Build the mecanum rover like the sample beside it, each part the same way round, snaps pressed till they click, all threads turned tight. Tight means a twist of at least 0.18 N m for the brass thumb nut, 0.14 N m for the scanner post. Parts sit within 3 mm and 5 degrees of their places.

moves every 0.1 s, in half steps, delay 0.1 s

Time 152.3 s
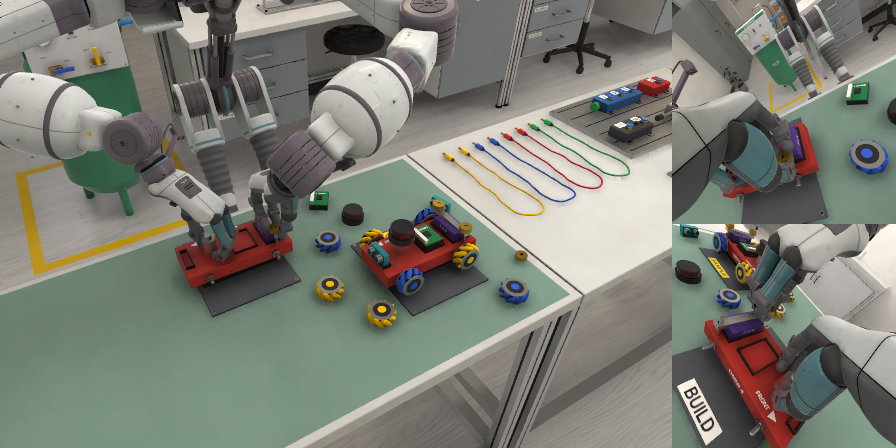C540 R434673448500600500586500449028t522535652i533583654m509584654e300594482 L465665453496600503544504410016t522461653i533424654m509423654e537592514

L496500498502564496500
L498500498502524494500
Lt497487496i499504498
hold
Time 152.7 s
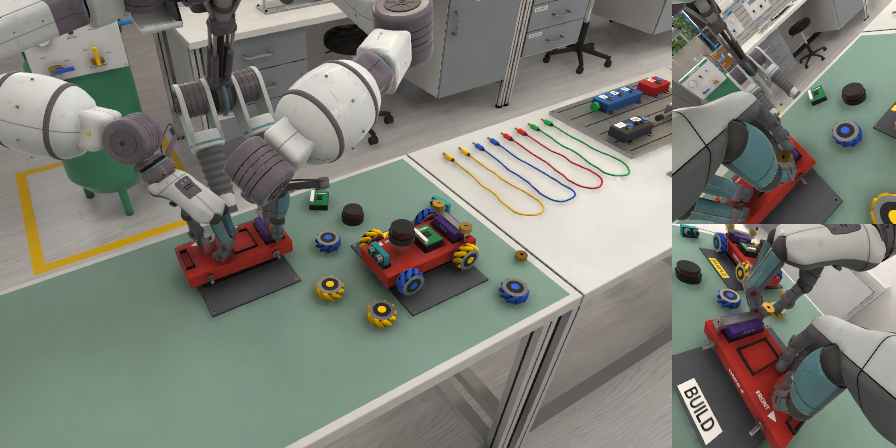C540 R434673448500600500586500449028t522535652i533583654m509584654e300594482 L465665453498600504517505402017t523461653i533424654m509423654e529590510

Lt498491497i499503499m500504498
L500500500500494498500t500497499i500501500m500502499
L500502500500482498500t501500500i500500501m500500499
L500502500500448500500t501500500i500499500m500499500e541512521
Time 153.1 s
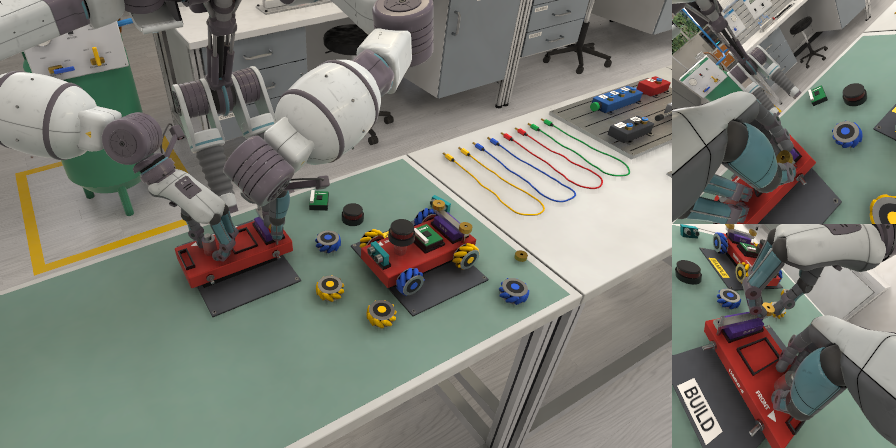C540 R434673448500600500586500449028t522535652i533583654m509584654e300594482 L465665453499600504523504403018t522462653i533423654m509423654e530590510

L500502500500412500500t501500500
L504502500500394500500t501500500i500498500m500498501e596514559
L506502500502392502500t501502500i500497500m500497500e604506571
L504500500500392502500t500506499i500493500m500493500
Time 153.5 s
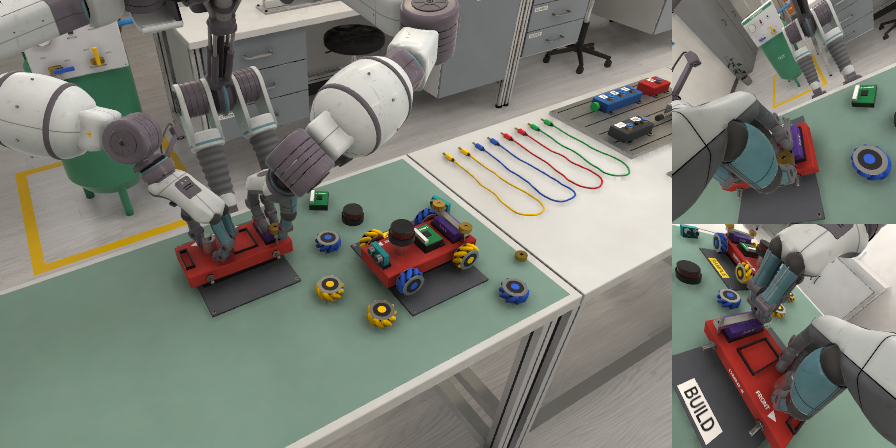C540 R434673448500600500586500449028t522535652i533583654m509584654e300594482 L465665453497600502580504441022t523464653i533421654m509421654e548592521

L500502502500392502500t499506500i500494500e600490581
L500500500500400504500
L502500500498408504500e566456560
L500502500498422504500m500499500
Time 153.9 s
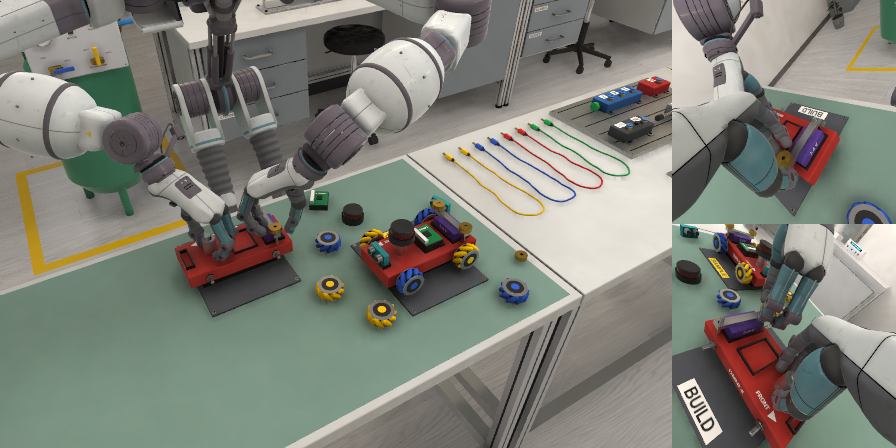C540 R434673448500600500586500448028t522535652i533583654m509584654e300594482 L465665453497600500599503511034t522470653i533415654m509415654e565586535

L500500500498440502500
L500502498498452502500e510436512
L500502496498456500500
L500502498500456500500
